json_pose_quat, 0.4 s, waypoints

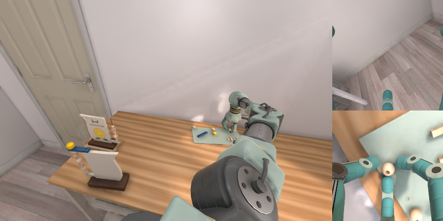R 76 -852 804, -5 -10 -99, 45 89 -12, 27, tips 0 -22 147, 19 11 146, -19 11 146. L 379 487 1234, 97 4 -25, 6 -100 4, 142, tips 0 82 147, 71 -41 147, -71 -41 147. Base. Head -56 33. Camera 71 -75 1372, 47 -70 -54, -83 -56 0
{"right": {"position": [0.076, -0.852, 0.804], "rotation": [0.013, -0.232, -0.971, 0.057], "gripper": 0.027, "thumb": [0.000, -0.022, 0.147], "index": [0.019, 0.011, 0.146], "middle": [-0.019, 0.011, 0.146]}, "left": {"position": [0.379, 0.487, 1.234], "rotation": [0.001, -0.790, -0.034, -0.612], "gripper": 0.142, "thumb": [0.000, 0.082, 0.147], "index": [0.071, -0.041, 0.147], "middle": [-0.071, -0.041, 0.147]}, "base": [0.000, 0.000, 0.000], "head": [-0.978, 0.575]}

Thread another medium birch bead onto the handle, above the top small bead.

{"right": {"position": [0.076, -0.852, 0.803], "gripper": 0.016, "thumb": [0.000, -0.014, 0.147], "index": [0.013, 0.008, 0.146], "middle": [-0.013, 0.008, 0.146]}, "left": {"position": [0.379, 0.486, 1.234]}}
